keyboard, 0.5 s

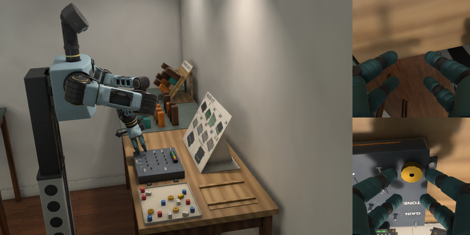R -211 839 1885, 27 96 5, -13 -1 99, 32, tips 19 -24 131, 19 24 131, -19 19 130, -19 -20 130. L -248 767 2067, -20 98 1, -7 -1 -100, 32, tips 19 24 131, 19 -24 131, -19 -24 131, -19 24 131. Base. Camera 902, -2 34 94, 100 4 0

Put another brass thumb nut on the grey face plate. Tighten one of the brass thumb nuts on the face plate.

R> d1 r14 s7 e2 middle 0 1 0 ring 0 -2 0 L> s12 x1
